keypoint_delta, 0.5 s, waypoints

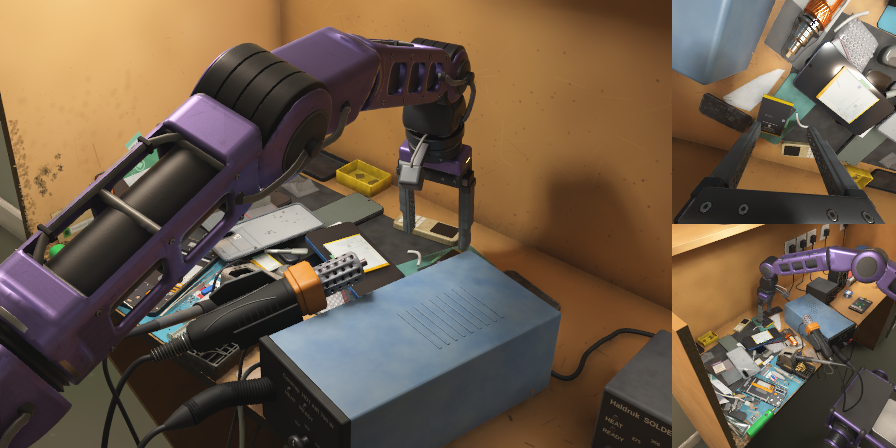R 135 636 972, 9 98 16, -87 0 49, 67. Camera 1493, 0 54 84, 100 -1 0

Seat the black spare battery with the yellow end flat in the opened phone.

R518500498499499484524497518
